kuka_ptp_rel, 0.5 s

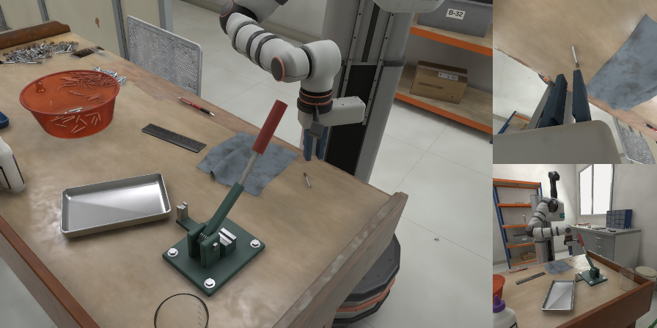R joints -21 44 124 -138 91 15, 265 -201 66, 5 5 -100, 15 -99 -5, 16. Torso joints 780. Camera 946 -400 578, -78 7 -62, 6 100 4

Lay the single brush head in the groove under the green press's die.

PTP_REL {A1 -1.11, A2 -1.74, A3 -0.61, A4 -3.52, A5 1.53, A6 1.66}
